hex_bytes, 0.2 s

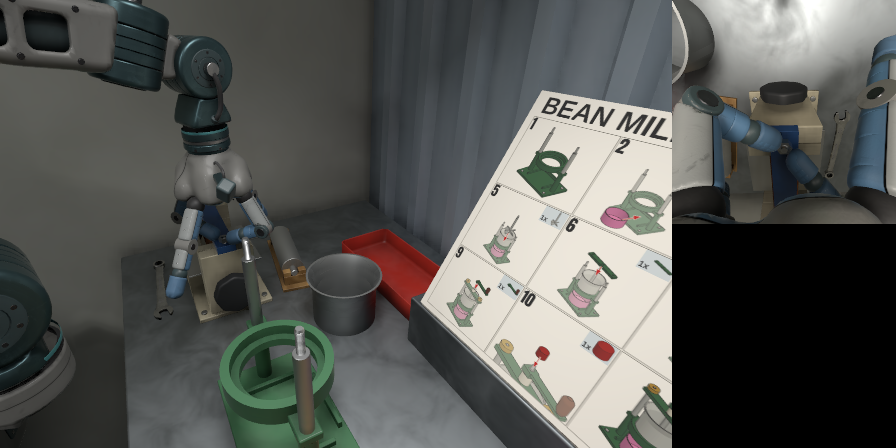R -174 317 509, 0 100 0, -94 0 33, 13, tips 0 -16 126, 114 0 147, 0 16 126, -113 0 146. Base. Camera 431, -1 48 88, 100 2 0

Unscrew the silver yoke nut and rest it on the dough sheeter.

8028018017FC7FDD46E8B8008008008358007DC8008008007D28007DD800800800
